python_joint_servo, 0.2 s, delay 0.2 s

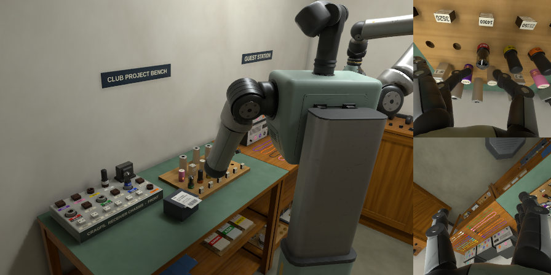R joints -9 137 24 121 -69 44 54, 416 -340 500, 0 0 -100, 0 100 0, 126, tips 0 -75 145, 23 74 147, 0 74 147, -23 74 147. L joints 20 11 -26 90 7 -94 -33, 608 202 108, 27 22 -94, -65 76 0, 39, tips 0 29 145, 23 -100 131, 0 -28 146, -23 -102 129. Torso joints 870. Base. Camera -843 501 845, 91 -14 -38, -14 -99 4
right.servo_j([-0.151, 2.398, 0.413, 2.108, -1.200, 0.764, 0.934])
right.gripper.move(0.126)
right.move_thumb(0.000, -0.075, 0.145)
right.move_index(0.023, 0.074, 0.147)
right.move_middle(0.000, 0.074, 0.147)
right.move_ring(-0.023, 0.074, 0.147)
left.servo_j([0.355, 0.197, -0.457, 1.563, 0.126, -1.643, -0.577])
left.gripper.move(0.039)
left.move_thumb(0.000, 0.029, 0.145)
left.move_index(0.023, -0.100, 0.131)
left.move_middle(0.000, -0.028, 0.146)
left.move_ring(-0.023, -0.102, 0.129)
torso.move(0.870)
base.move(0.000, 0.000, 0.000)

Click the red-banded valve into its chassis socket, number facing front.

left.servo_j([0.344, 0.192, -0.465, 1.501, 0.126, -1.572, -0.566])
left.gripper.move(0.024)
left.move_thumb(0.000, 0.025, 0.145)
left.move_index(0.023, -0.103, 0.129)
left.move_middle(0.000, -0.025, 0.146)
left.move_ring(-0.023, -0.103, 0.129)
